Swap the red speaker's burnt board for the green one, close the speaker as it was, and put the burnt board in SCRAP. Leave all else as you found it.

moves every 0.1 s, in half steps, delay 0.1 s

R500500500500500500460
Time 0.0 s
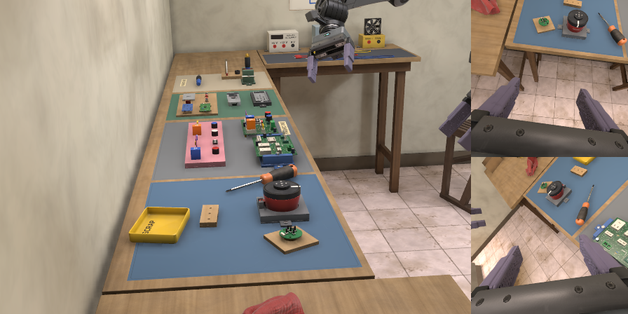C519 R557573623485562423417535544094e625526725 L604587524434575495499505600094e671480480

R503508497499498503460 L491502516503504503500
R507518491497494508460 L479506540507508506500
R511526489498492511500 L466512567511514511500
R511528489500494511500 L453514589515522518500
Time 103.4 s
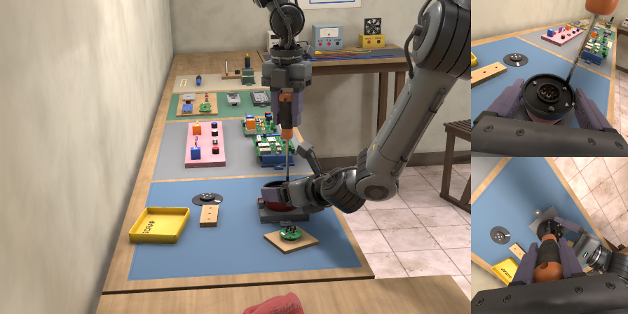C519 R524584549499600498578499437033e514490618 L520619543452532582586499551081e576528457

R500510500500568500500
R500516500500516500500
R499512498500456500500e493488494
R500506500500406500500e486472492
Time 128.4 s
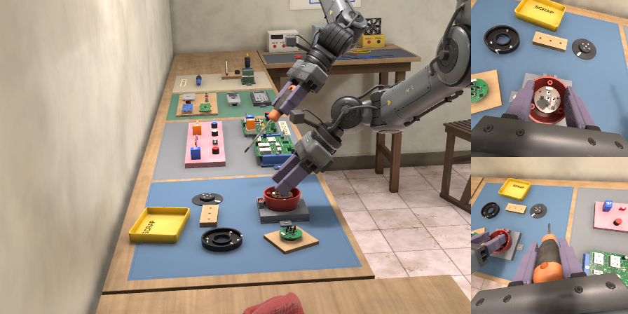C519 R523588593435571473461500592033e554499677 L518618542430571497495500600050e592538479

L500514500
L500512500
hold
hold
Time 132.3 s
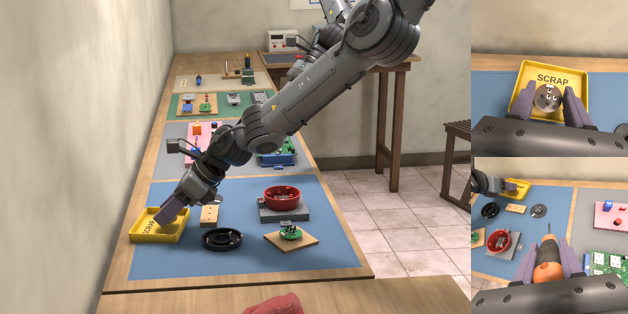C519 R523588593435571473461500592033e554499677 L456626524430571509513500599045e557528490

L498520501
L501514502
L502508499
hold
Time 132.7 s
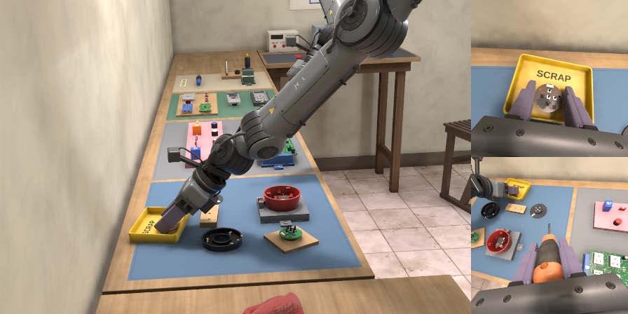C519 R523588593435571473461500592033e554499677 L456629524430571509513500599045e554526496

hold
hold
L500500500500500500506
hold
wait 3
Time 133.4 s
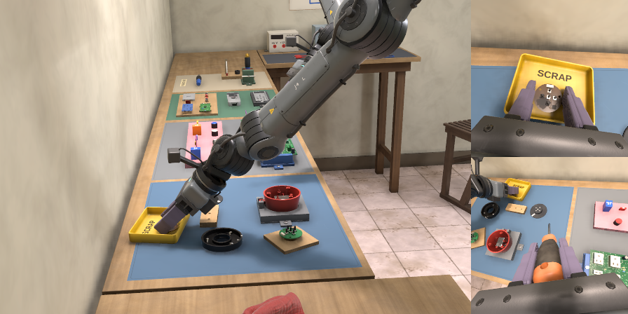C519 R523588593435571473461500592033e554499677 L456629524430571509513500599052e554526496

hold
L500498500
L500478500
L504456499500498500500
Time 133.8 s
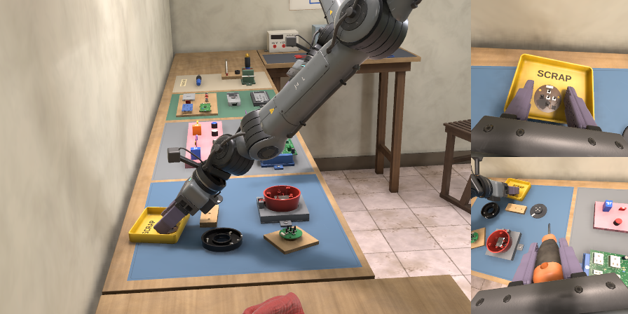C519 R523588593435571473461500592033e554499677 L456627525430571509513500599051e556527492

L532448488498490501500
R500500500 L562450482500482500500e577530423
L592468477500476500500
L604488470501470502500
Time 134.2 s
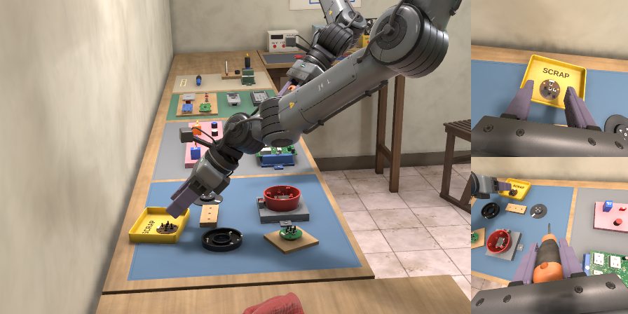C519 R523588593435571473461500592033e554499677 L468617521430571500501500600051e571533476

L610500468501468502500
L610502468500468500500
L611502470500468500500
L611502470498468501500
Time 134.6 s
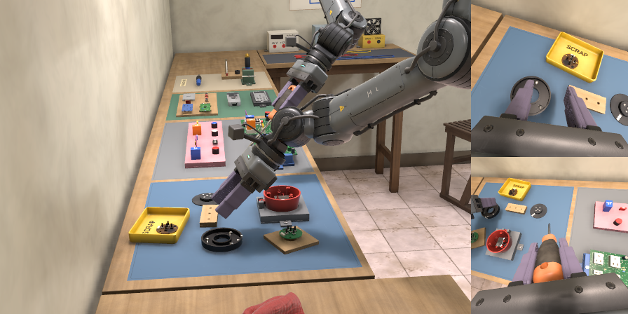C519 R523588593435571473461500592033e554499677 L492616515431571485477499597051e586536471

L612502469498468501500e560508506
L608502469498468501500
L590504473498474501500
L567504480498480501500
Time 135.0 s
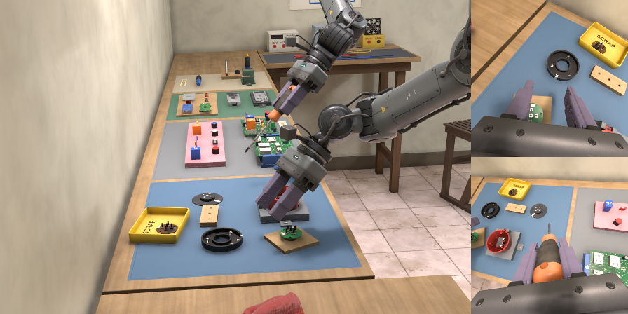C519 R523588593435571473461500592033e554499677 L515617509436571470457500590051e598537472

L538504487498488501500
L516502496
L502500499500498500500
hold
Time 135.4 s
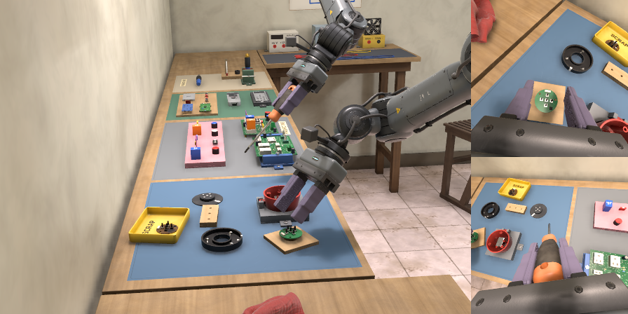C519 R523588593435571473461500592033e554499677 L520617507438571466452500588051e600537473

hold
hold
L497516499500500500505
L497532499
L500536500
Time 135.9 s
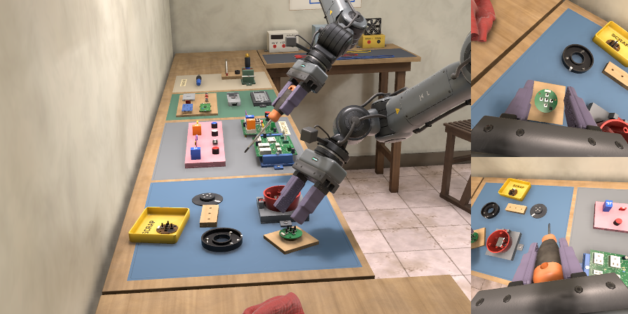C519 R523588593435571473461500592033e554499677 L520620507438571466452500588051e600538474

L500532500
L500526500500502500500
L500520500
L500512500
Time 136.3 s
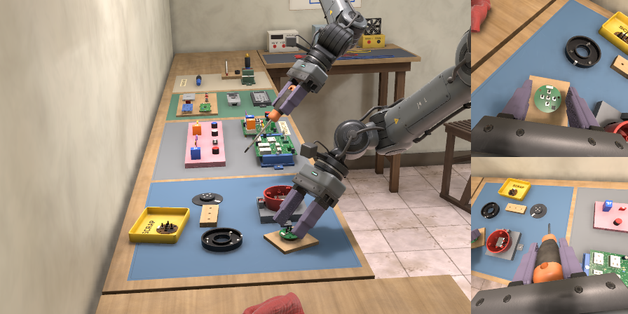C519 R523588593435571473461500592033e554499677 L520626507438571467453500588056e599538477

hold
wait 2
L500500500500500500487
hold
hold
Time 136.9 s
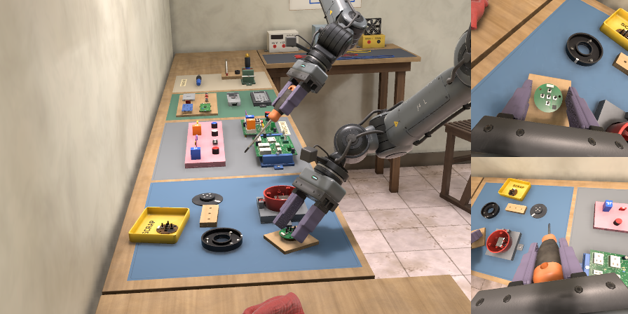C519 R523588593435571473461500592033e554499677 L520627507438571467453500588056e599538477

hold
hold
hold
L500498500
L500486500
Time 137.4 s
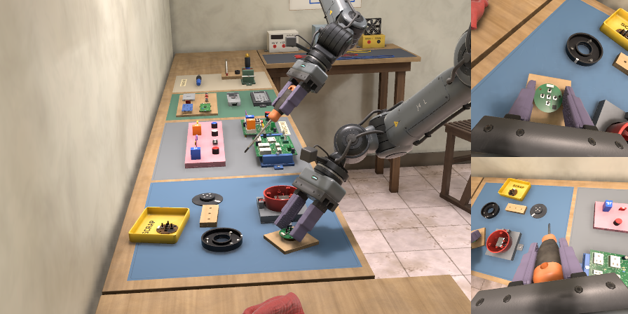C519 R523588593435571473461500592033e554499677 L520627507438571467453500588045e599538477

L501470502
L499452513500504500500
L498440533500512500500
L495452571500526500500
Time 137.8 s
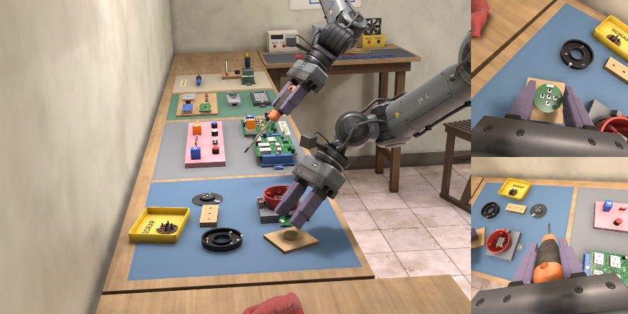C519 R523588593435571473461500592033e554499677 L520617511437571469456500590045e600538473

L493472602498538501500
L493484619500542500500
L495492614500542500500
L497506587500532500500
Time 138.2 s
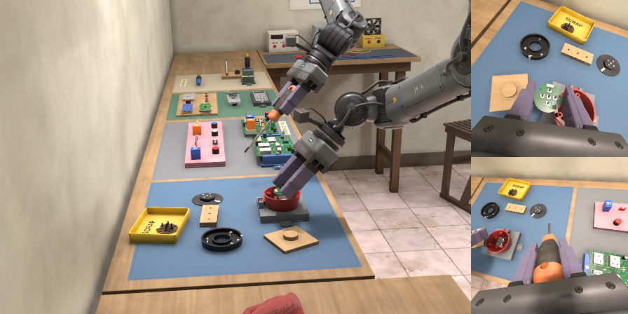C519 R522588593435571473461500592033e554499677 L518613537430571491488500599045e596538477

L499518558500522500500
L499520530502512499500
L498520507
L499514498
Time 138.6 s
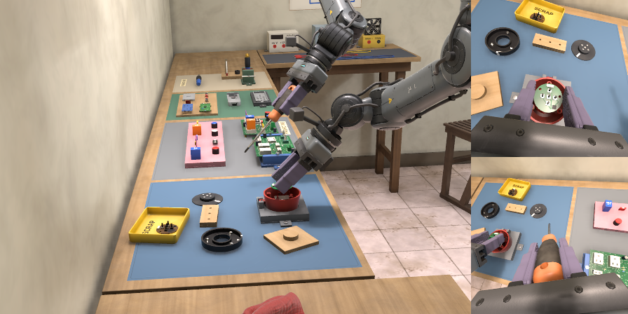C519 R523588593435571473461500592033e554499677 L518617542430571496495500600045e595539480

hold
hold
hold
L502506499
L502510499
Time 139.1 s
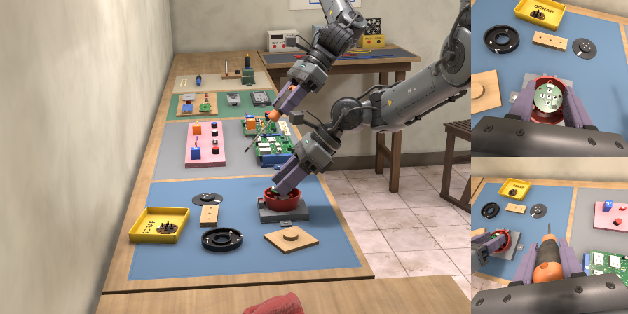C519 R523588593435571473461500592033e554499677 L518618542430571497495500600045e595539480

L500510500
L500510500
L500510500
L500508500
